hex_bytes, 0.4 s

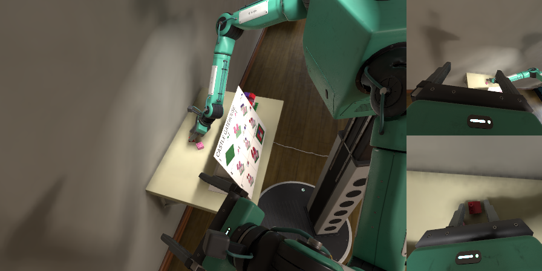R -146 1027 913, -59 81 5, 7 0 100, 46. L -62 430 212, -70 34 63, 55 -30 78, 110. Base. Camera 1065, -6 75 66, 100 8 0

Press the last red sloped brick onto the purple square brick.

78C7FD8B780080080094D800800800800800800000800800800
